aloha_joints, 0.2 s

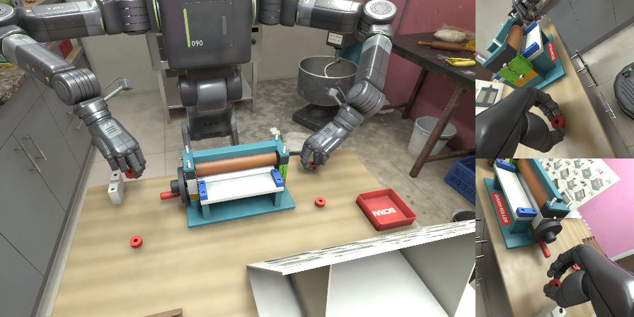R joints 99 72 -114 118 77 -39 14, 422 -262 982, 0 0 -100, 81 59 0, 13, tips 18 34 124, 23 60 125, 6 63 126, -10 42 60, -22 40 54. L joints 85 57 -108 93 122 -45 -65, 442 230 912, 0 0 -100, -16 99 0, 17, tips 15 -31 124, 24 -64 125, 6 -63 125, -10 -43 56, -22 -42 51. Torso joints 365. Base. Camera 966 -115 1429, -75 17 -64, 23 97 -1
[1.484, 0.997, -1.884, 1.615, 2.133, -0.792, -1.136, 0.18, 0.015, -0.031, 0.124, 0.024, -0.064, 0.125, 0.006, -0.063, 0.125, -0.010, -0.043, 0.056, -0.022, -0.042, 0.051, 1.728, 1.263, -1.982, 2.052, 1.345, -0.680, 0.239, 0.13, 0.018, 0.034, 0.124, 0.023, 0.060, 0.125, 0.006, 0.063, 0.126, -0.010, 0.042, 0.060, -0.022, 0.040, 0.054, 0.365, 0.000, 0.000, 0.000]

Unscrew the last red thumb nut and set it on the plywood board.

[1.484, 0.997, -1.885, 1.616, 2.132, -0.791, -1.135, 0.02, 0.016, -0.046, 0.119, 0.022, -0.056, 0.123, 0.006, -0.055, 0.122, -0.010, -0.042, 0.056, -0.022, -0.042, 0.051, 1.623, 1.241, -1.994, 2.061, 1.064, -0.638, 0.542, 0.11, 0.017, 0.035, 0.124, 0.023, 0.061, 0.125, 0.006, 0.061, 0.125, -0.010, 0.041, 0.062, -0.021, 0.040, 0.056, 0.365, 0.000, 0.000, 0.000]
